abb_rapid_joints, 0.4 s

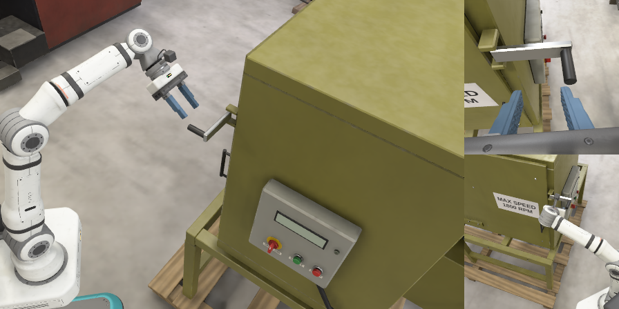R joints -34 7 71 130 -88 74, 553 132 1520, 57 -54 -63, -69 -72 -1, 45. Torso joints 588. Camera 413 -728 2291, 22 64 -73, 97 -21 11
MoveAbsJ [-34.4,7.5,71.0,130.3,-87.8,73.9], vmax, fine, tool0;
g_MoveTo 45.5;
Set_torso [587.6];

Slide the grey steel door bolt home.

MoveAbsJ [-31.1,3.6,73.0,130.8,-88.1,71.5], vmax, fine, tool0;
